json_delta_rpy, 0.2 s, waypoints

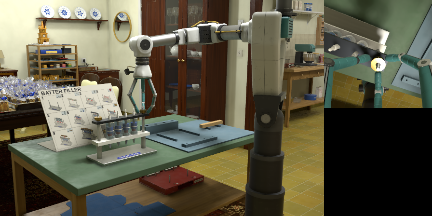R 564 -85 188, 0 0 -100, -54 -84 0, 37, tips 0 -25 199, 21 12 200, -21 12 199. Base. Camera -200 1322 507, 42 -89 -19, -90 -43 0

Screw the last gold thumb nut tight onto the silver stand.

{"arm": {"position": {"x": -0.2, "y": -0.4, "z": -0.1}, "rotation": {"roll": 0.1, "pitch": 0.0, "yaw": 36.7}, "thumb": {"thumb_x": 0.0, "thumb_y": -0.1, "thumb_z": 0.0}, "index": {"index_x": 0.1, "index_y": 0.0, "index_z": -0.1}, "middle": {"middle_x": 0.2, "middle_y": -0.2, "middle_z": -0.1}}, "base": {"forward": -0.1, "left": 0.0, "turn_left": 0.0}}
